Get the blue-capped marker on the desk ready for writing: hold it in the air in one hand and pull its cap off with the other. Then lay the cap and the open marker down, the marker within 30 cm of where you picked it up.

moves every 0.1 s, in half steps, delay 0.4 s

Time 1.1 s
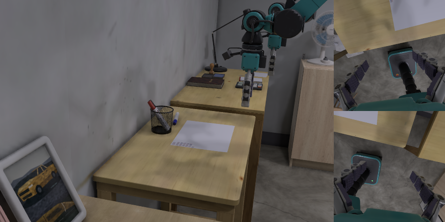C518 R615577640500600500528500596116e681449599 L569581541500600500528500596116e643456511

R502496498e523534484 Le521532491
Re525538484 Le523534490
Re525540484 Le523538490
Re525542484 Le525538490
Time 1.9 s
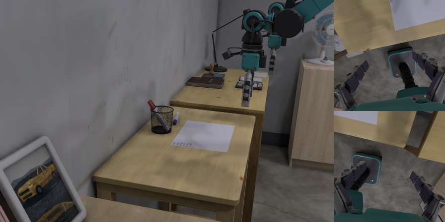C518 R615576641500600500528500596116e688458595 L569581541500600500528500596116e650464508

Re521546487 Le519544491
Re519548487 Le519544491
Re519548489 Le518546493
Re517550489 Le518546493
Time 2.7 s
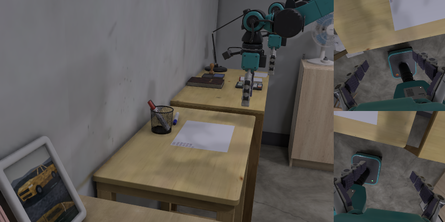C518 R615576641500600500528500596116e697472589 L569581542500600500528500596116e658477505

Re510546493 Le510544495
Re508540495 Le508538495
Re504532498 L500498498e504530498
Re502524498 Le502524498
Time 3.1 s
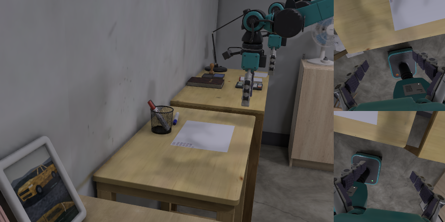C518 R615576641500600500528500596116e701482587 L569581542500600500528500596116e662486503

R502500500
Re498514500 L502500498e500514500
Le498510500
hold
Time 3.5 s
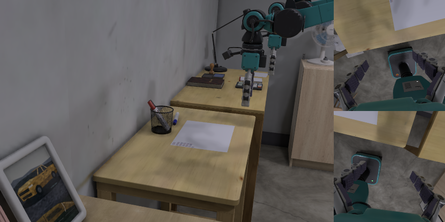C518 R615576640500600500528500596116e702486586 L569581542500600500528500596116e664490502

hold
hold
R490502499500498502494 L500500506500504502490
R474506500502494506488 L497500516500510502480
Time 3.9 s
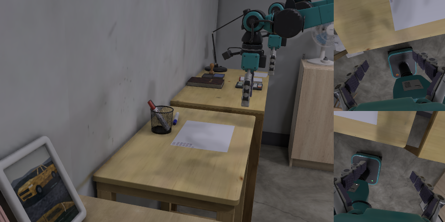C518 R615577641500600500528500596116e703489586 L568581541500600500528500596116e664493502

R446514502503486512500 L490504535502522504500
R418522505505480518486 L481506553502534504481
R388532509506474524500 L475510574504548506500
R365540515504468528494 L468512592505558508489
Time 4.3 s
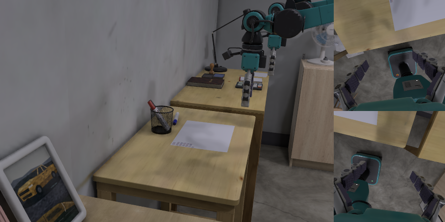C518 R614577641500600500528500596116e703489586 L568581542500600500529500596112e664493502

R351546516502464532500 L465514605507566510500
R343550518502460534494 L463516613509572509489
R341552519500460536500 L461518615511574509500
R341554517500460536494 L461518615511576509490
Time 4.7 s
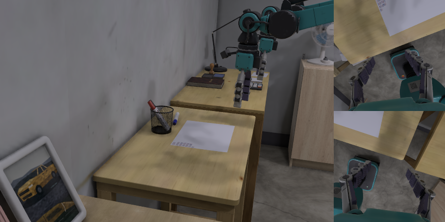C518 R600581642490599502517500599095e697491588 L565583551498600501548500588083e661495505

R341558517496462536500 L461520615511574507500
R343560516494462536494 L461520615513574507489
R345562516492460537500 L461522615512574505500
R347566514492460537495 L461522615514574503490
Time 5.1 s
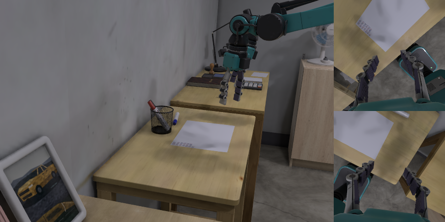C518 R575590645473596498495501600082e683497595 L559586569495600507578500562062e654500512

R348570510490460535500 L465524613512574503500
R354572506488462533500 L467526606512570501500
R374570498488466531500 L472528592512562501500
R395562493488472527500 L477526574510552499500
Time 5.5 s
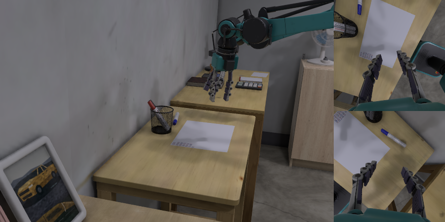C518 R549600648457589487473501596070e667510605 L552590588496599515597500525041e646508520

R429548489491480521500 L487522549508538499500
R455532487493486514500 L494516528506526500500
R479518489 L499510512
R491506493498496504500
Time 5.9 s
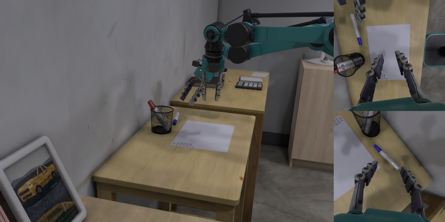C518 R526612649447580472453500588067e652534614 L547594606503598521599500486035e635524530

hold
hold
hold
hold
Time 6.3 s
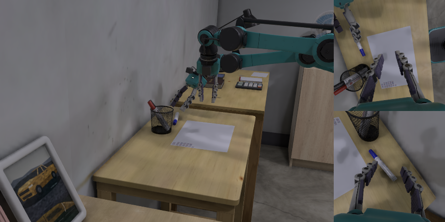C518 R518618648444575464446500584068e646552617 L545598611507597523596500472035e630535535

L502496498
R504494498 L502494498
R504492498 L502492496
R504492496
L504494496
hold
